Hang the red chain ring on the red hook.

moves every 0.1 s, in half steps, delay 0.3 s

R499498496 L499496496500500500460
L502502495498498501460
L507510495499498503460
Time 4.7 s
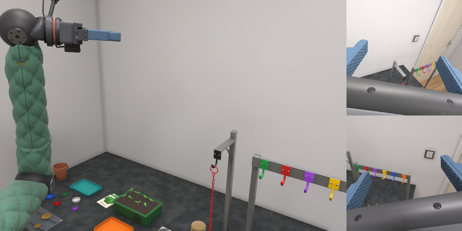C518 R593530321535507593590471468110e573634208 L467508442595507530530498405110e392622457

R497496497 L519526493496494506460
L533542492494490511466
L547560488491486514500
L555572487488484518500
L559580486486482520500
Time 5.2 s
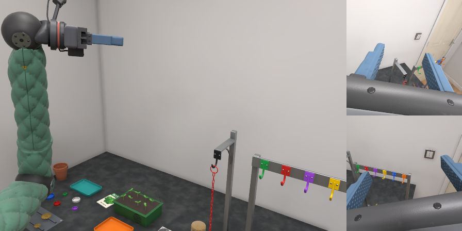C518 R593530321535507593590471468110e573634208 L471514441593512534534496406046e392623457

L561582485485482521500
L561582485486482520500
L561582485486482520500
L559582486486482520500
L559582486485482521500
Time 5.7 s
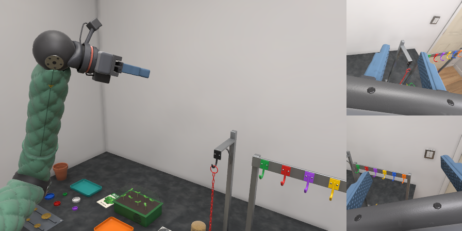C518 R593530321535507593590471468110e573634208 L487535439583533545550492414046e388621456

L556576485486482520500
L552572484488484518500
L546566485489486515500
L544562487489486515500e451342478
L542558488489488515500e463326469
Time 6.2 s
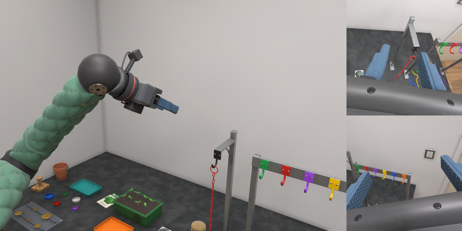C518 R593530321535507593590471468110e573634208 L503557436567552552565493424046e378602456

L544558485489488515500e494336468
L546560485489486515500
L552566484488486518500
L553570486488486518500
L555574492487486516500
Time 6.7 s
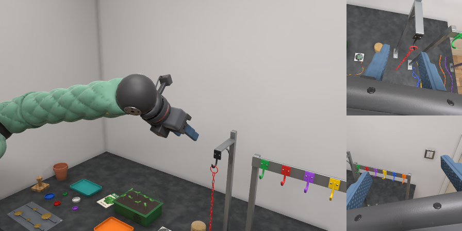C518 R593529321535507593590471468110e573634208 L516575433551566555575496434046e372562449

L550570508491490510500
L543562528494494507500
L531548535
L524538534
L516524524
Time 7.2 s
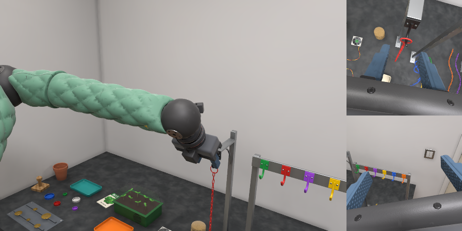C518 R594530321535507593590471468110e573634208 L529594435536576553582500443046e389541445

L509514513
L504504505
hold
hold
hold
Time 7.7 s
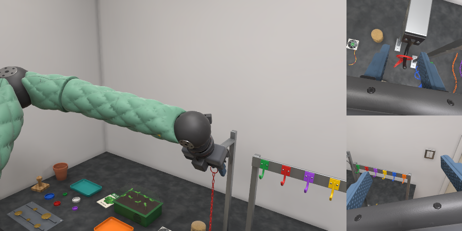C518 R593530321535507593590471468110e573634208 L534601441536577553582500443046e392543446

hold
L499496496
L498494494
L497492493
hold
L497494497
hold
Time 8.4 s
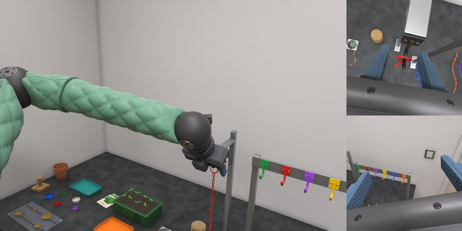C518 R593530321535507593590471468110e573634208 L534601441536577553582500443046e392542446

hold
L497496497500502500460
L497496497502502499460
L497496497502500499460
L499496496500500500500
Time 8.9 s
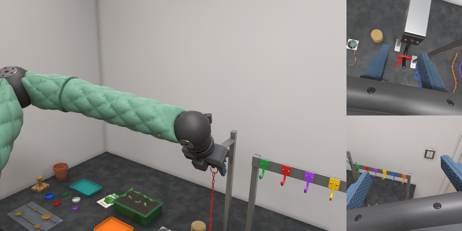C518 R593530321535507593590471468110e573634208 L534601441537577553582500443046e392543446

L499492496493500505500
L496488495485500510500
L493486492478500515471
L491488487473500519500
L490484485475500518500
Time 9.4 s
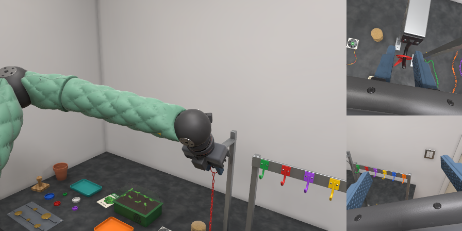C518 R593530321535507593590471468110e573634208 L534600441534580549582500442024e392542445

L490480485480500514500
L489476483487500509500
L487474483493500505500
L486466480
L486464475
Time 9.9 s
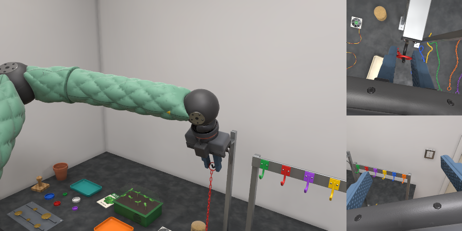C518 R593530321535507593590471468110e573634208 L532596438522592532582500442024e394539444

L509470467500500500500e532474490
L535478458
L562490455
R502500495 L575494456
L577496455
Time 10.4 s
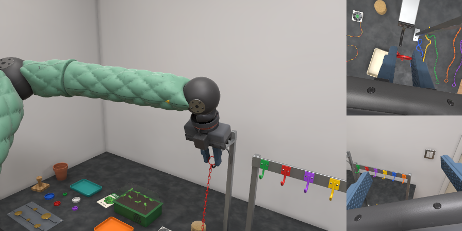C518 R593529321535507593590471468110e573634208 L533589431522593531582500442024e398533441

L575496456
R493494498 L574496454
L573496457e599476468
L573496457e597482469
L567496461e592486471
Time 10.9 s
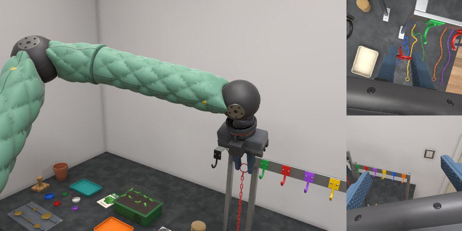C518 R593530321535507593590471468110e573634208 L554589420521593531582501443024e419520432

L551496470e573498483
L529496480e550512496
L509496490e532514500
L500494496
hold
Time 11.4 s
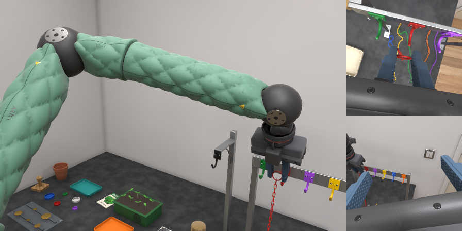C518 R594530321535507593590471468110e573634208 L569590411521593531582500442024e435517427

hold
hold
hold
hold
L501504504
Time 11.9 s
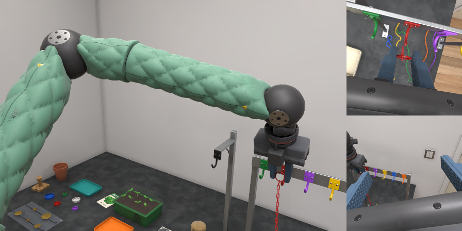C518 R593530321535507593590471468110e573634208 L569589411522593531582500442024e436517427

L505512509
L508518510
L508520510
L507518508
L505516507502500499500
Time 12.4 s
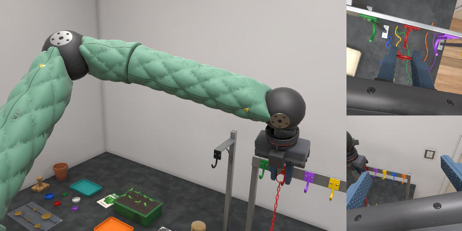C518 R593530321535507593590471468110e573634208 L571592413522593531582500442024e437518427

L505514507505500496500
L505514507509500495500e524512501
L506512510517500489500e523520508
L509510512524500484500e520526514
L505506509523500482500e518516508
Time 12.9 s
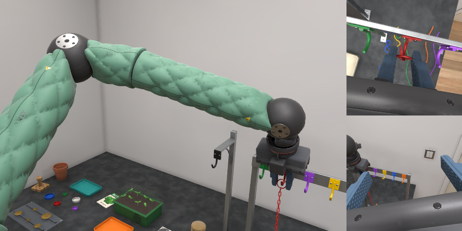C518 R593530321535507593590471468110e573634208 L573598416524591534582500442024e439520428

L501504504518500486500e518504497
L499500498512500491500
hold
hold
hold
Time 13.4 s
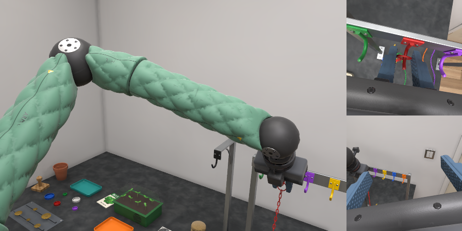C518 R593530321535507593590471468110e573634208 L575600418534581548582500443024e439522430

hold
hold
hold
L497498499
hold
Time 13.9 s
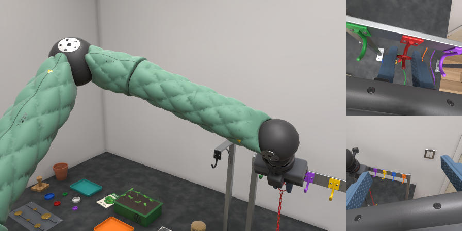C518 R593530321535507593590471468110e573634208 L575600418534581549582500443024e439522430

hold
hold
hold
hold
hold
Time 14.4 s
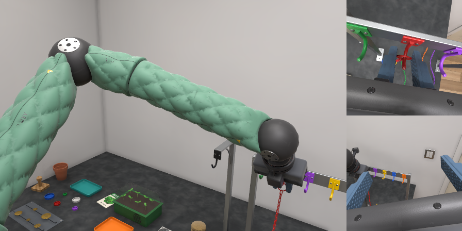C518 R593530321535507593590471468110e573634208 L575600418534580549582500442024e439522430

L499498496500500500523
hold
hold
hold
L495490493
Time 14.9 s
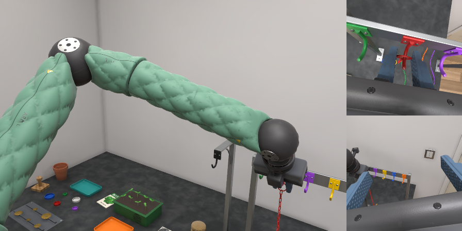C518 R593530321535507593590471468110e573634208 L575600418534581548582500442038e439522430

L491484487
L482472477
L476458464
L469440454
L461424444
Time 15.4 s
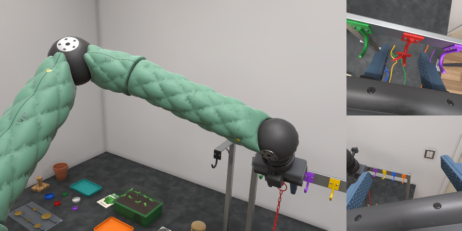C518 R593530321535507593590471468110e573634208 L573598416534581548582500442047e437521429

L461418444e488472481
L465422447e491476482
L471438458e498482484
L480458471e506488487
L489474483
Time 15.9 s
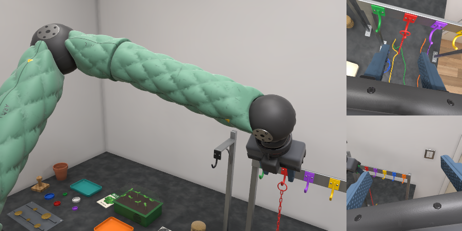C518 R593529321535507593590471468110e573634208 L564580403535580549582500442047e430513425

L495488491
hold
hold
hold
hold
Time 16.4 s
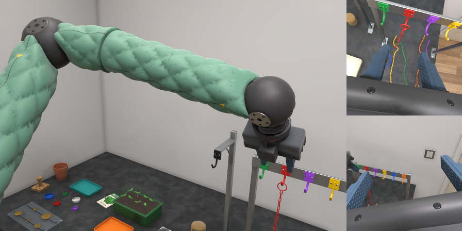C518 R593530321535507593590471468110e573634208 L562575400534581548582500442047e428511424

hold
L500496494
hold
hold
hold
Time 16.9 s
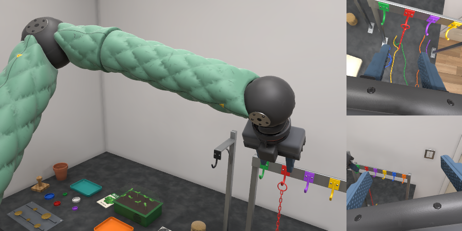C518 R593530321535507593590471468110e573634208 L562575400534581548582500442047e428511424

hold
hold
hold
hold
hold
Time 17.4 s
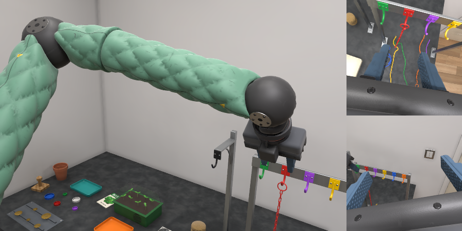C518 R593530321535507593590471468110e573634208 L562575400534581548582500442047e428511423

hold
hold
hold
hold
hold
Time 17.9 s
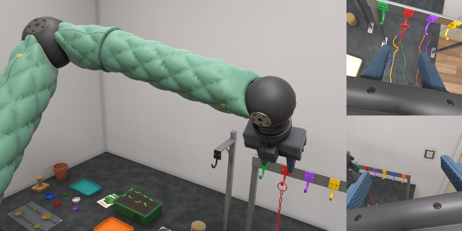C518 R593530321535507593590471468110e573634208 L562575400534581548582500442047e428511423

hold
hold
hold
hold
hold
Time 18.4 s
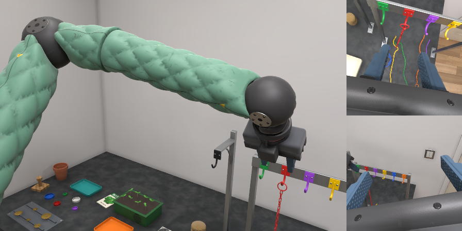C518 R593530321535507593590471468110e573634208 L562575400534581548582500442047e428511423

hold
hold
hold
hold
hold
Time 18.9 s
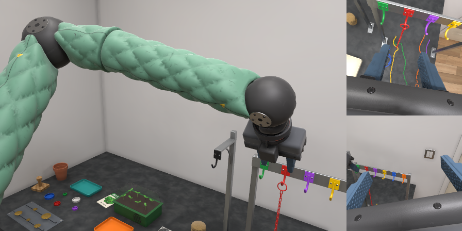C518 R593530321535507593590471468110e573634208 L562575400534581548582500442047e428511423

done
